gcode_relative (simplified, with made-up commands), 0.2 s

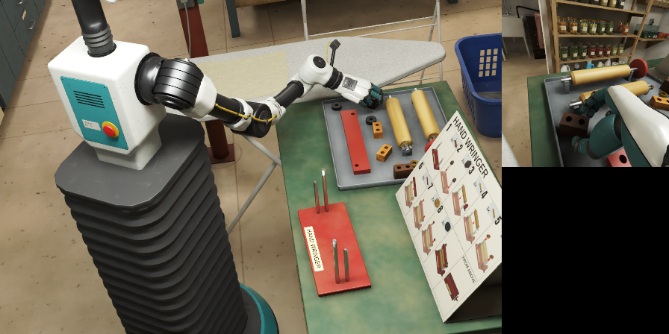R 607 -447 44, 50 -24 -83, -22 -96 15, 40, tips 15 19 124, 24 74 125, 6 75 125, -10 40 66, -21 39 60. Base. Camera -982 -989 1291, 63 41 -66, 44 -89 -14

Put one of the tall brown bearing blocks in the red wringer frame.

G91 G1 X2.0 Y-0.8 Z-4.0 A0.0 B0.0 C0.0 S39.7
